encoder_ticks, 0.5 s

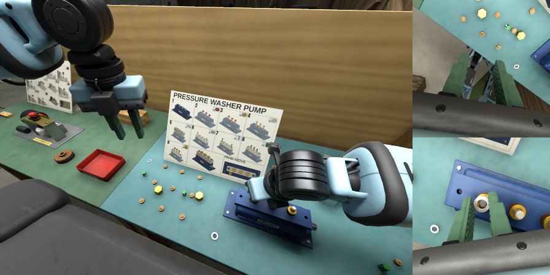R joints 110 28 -98 123 67 -75 70, 412 -38 124, 30 17 -94, 50 -87 0, 20. L joints 151 63 -106 126 117 -97 87, 348 281 314, 0 -1 -100, 43 -90 0, 32. Torso joints 463. Base. Camera 156 28 546, 69 25 -68, 34 -94 0
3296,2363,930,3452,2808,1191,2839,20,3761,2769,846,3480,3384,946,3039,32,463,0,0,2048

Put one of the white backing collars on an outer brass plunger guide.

3272,2360,913,3448,2771,1200,2847,31,3762,2770,846,3481,3385,946,3040,32,463,0,0,2048
